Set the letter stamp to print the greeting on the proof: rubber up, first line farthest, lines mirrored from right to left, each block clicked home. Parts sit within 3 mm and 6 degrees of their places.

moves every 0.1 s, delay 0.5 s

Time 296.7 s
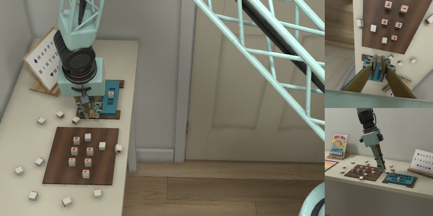C545 R446742493499596529400500495017e487554439

R503501498488500500500
R503501497485500499500
R504501498482500499500
R505501497480500500500
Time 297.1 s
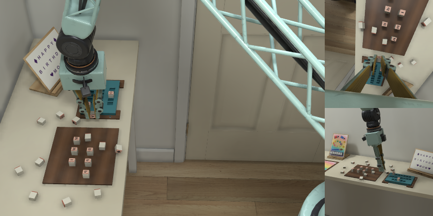C545 R447742493500599517400500496017e490554444

R505501497479500500500
R505501497479500500500
R505501498479500500500
R506501497480500500500
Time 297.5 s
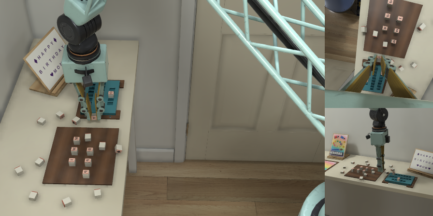C545 R448742492501600499400501496017e493558452

R506501498480501500500
R506501498480501499500
R506501498479500499500
R506502497479500499500
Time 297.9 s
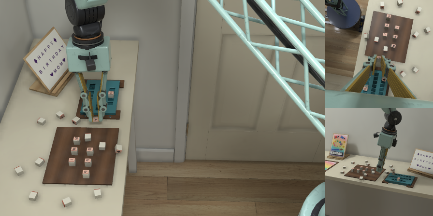C545 R449742491502596471400501495017e497569464

R507503497479500499500
R507506497480501499500
R506512497482501499500
R505516498488500499500
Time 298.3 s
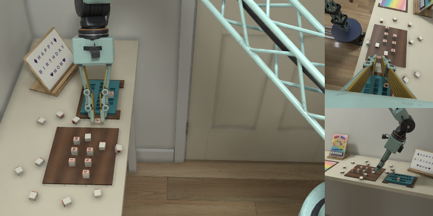C545 R451741490502584446400500495017e500586475

R503516498494500499500
R502511499
hold
hold
